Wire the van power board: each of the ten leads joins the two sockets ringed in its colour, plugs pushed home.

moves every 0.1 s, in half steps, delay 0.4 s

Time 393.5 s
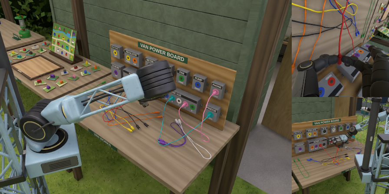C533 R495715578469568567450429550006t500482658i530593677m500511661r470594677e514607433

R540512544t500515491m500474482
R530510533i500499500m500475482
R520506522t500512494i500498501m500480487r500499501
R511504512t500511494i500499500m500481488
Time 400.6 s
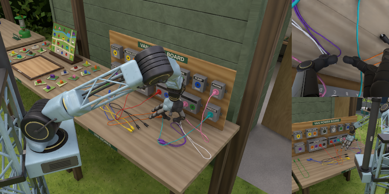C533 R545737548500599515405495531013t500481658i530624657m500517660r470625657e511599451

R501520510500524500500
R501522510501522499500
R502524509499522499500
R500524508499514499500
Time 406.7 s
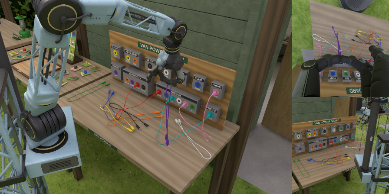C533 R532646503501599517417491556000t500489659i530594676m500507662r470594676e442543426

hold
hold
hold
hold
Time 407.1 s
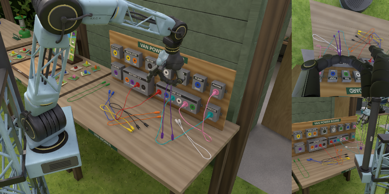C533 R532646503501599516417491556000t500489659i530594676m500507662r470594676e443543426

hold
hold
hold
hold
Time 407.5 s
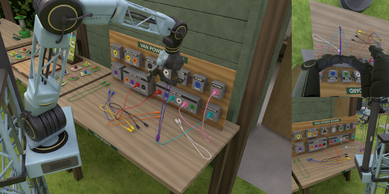C533 R532646503501599516417491556000t500489659i530594676m500507662r470594676e443543426

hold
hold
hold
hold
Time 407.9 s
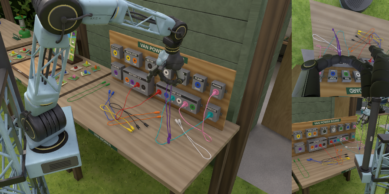C533 R532646503501599516417491556000t500489659i530594676m500507662r470594676e443543426

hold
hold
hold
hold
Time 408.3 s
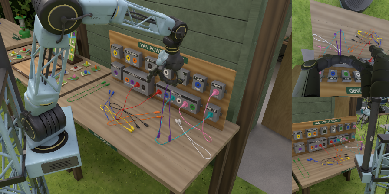C533 R532646503501599516417491556000t500489659i530594676m500507662r470594676e443543426

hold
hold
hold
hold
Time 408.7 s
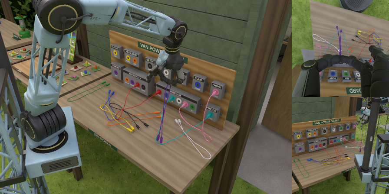C533 R532646503501599516417491556000t500489659i530594676m500507662r470594676e443543426

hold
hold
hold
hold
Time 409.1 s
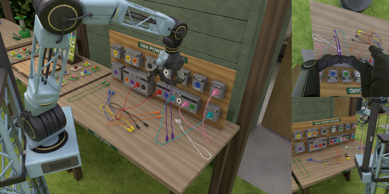C533 R532646503501599516417491556000t500489659i530594676m500507662r470594676e443543426

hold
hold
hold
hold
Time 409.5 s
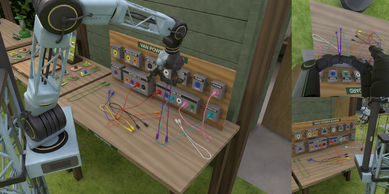C533 R532646503501599516417491556000t500489659i530594676m500507662r470594676e443543426

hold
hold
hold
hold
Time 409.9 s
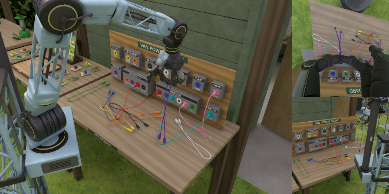C533 R532646503501599516417491556000t500489659i530594676m500507662r470594676e443543426

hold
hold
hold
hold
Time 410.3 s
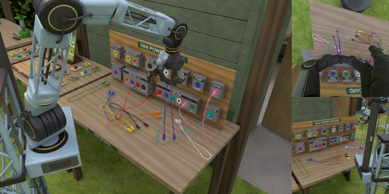C533 R532646503501599516417491556000t500489659i530594676m500507662r470594676e443543426

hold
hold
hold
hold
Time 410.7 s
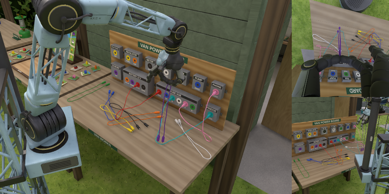C533 R532646503501599516417491556000t500489659i530594676m500507662r470594676e443543426

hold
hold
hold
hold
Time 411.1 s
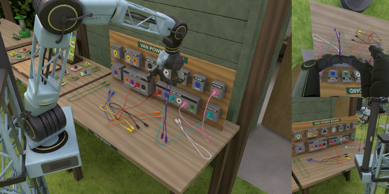C533 R532646503501599516417491556000t500489659i530594676m500507662r470594676e443543426

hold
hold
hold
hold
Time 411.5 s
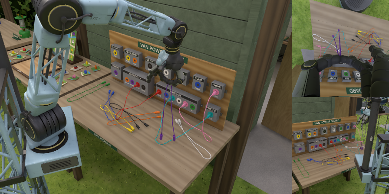C533 R532646503501599516417491556000t500489659i530594676m500507662r470594676e443543426

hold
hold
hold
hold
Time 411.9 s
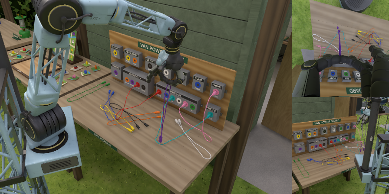C533 R532646503501599516417491556000t500489659i530594676m500507662r470594676e443543426

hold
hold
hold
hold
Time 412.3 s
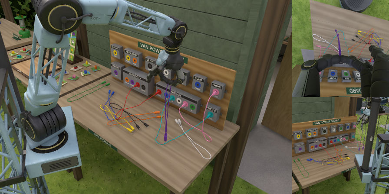C533 R532646503501599516417491556000t500489659i530594676m500507662r470594676e443543426

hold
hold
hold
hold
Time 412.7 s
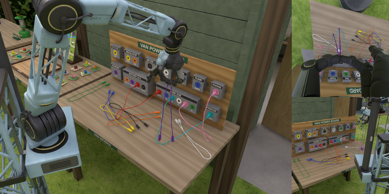C533 R532646503501599516417491556000t500489659i530594676m500507662r470594676e443543426

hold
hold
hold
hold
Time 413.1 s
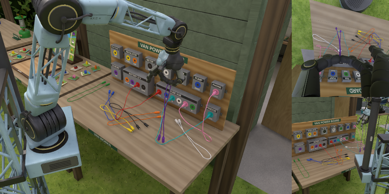C533 R532646503501599516417491556000t500489659i530594676m500507662r470594676e443543426

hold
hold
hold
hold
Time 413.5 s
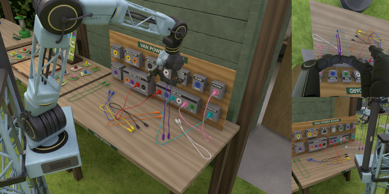C533 R532646503501599516417491556000t500489659i530594676m500507662r470594676e443543426

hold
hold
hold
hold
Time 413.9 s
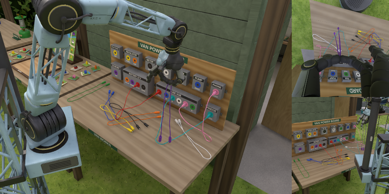C533 R532646503501599516417491556000t500489659i530594676m500507662r470594676e443543426

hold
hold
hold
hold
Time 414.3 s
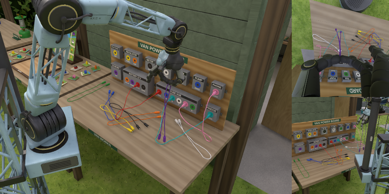C533 R532646503501599516417491556000t500489659i530594676m500507662r470594676e443543426

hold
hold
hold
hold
